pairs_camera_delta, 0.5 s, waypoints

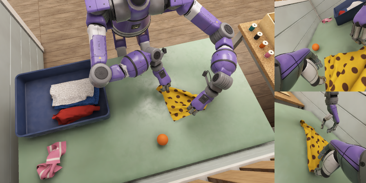R 150 -45 1071, 0 37 93, 58 76 -30, 31, tips 15 24 124, 21 69 125, 4 70 125, -12 70 122. L 303 81 996, -1 37 93, 71 -65 26, 31, tips 15 -24 124, 21 -69 125, 4 -70 125, -12 -70 122. Base. Camera 1040, 1 -37 -93

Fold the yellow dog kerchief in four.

R: position x=+2 y=+5 z=-3 rotation rx=+0.0 ry=+0.4 rz=+1.1 grip=+1 thumb thumb_x=+0 thumb_y=+0 thumb_z=+0 index index_x=+0 index_y=+1 index_z=+0 middle middle_x=+0 middle_y=+1 middle_z=-1 ring ring_x=+0 ring_y=-1 ring_z=+0 | L: position x=-48 y=+34 z=+10 rotation rx=-0.1 ry=+6.9 rz=+17.6 thumb thumb_x=+0 thumb_y=+0 thumb_z=+0 index index_x=+0 index_y=-1 index_z=+0 middle middle_x=+0 middle_y=+0 middle_z=+0 ring ring_x=+0 ring_y=+0 ring_z=+0 | base forward=+0 left=-1 turn_left=+0.0
